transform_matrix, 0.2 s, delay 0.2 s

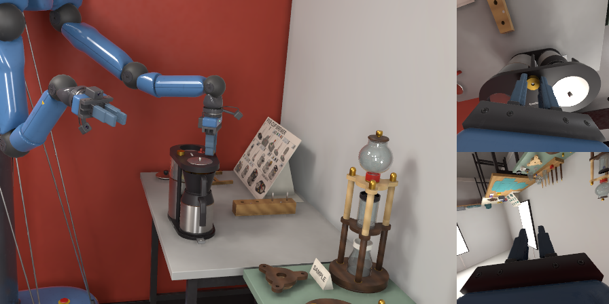R 509 -463 469, 85 -49 -21, 50 87 0, 23. L 685 11 273, 0 0 -100, -6 -100 0, 26. Base. Camera 937 -1744 781, -10 96 -28, 99 13 7
right matrix: -0.179 0.498 0.848 0.509 0.102 0.867 -0.487 -0.463 -0.978 -0.001 -0.206 0.469; gripper: 0.023
left matrix: 0.998 -0.062 0.001 0.685 -0.062 -0.998 0.002 0.011 0.001 -0.002 -1.000 0.273; gripper: 0.026
base: 0.000 0.000 0.000

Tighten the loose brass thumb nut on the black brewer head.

right matrix: -0.181 0.497 0.848 0.509 0.102 0.867 -0.487 -0.463 -0.978 -0.002 -0.208 0.469
left matrix: 0.998 -0.062 0.001 0.685 -0.062 -0.998 0.001 0.010 0.001 -0.002 -1.000 0.274; gripper: 0.041
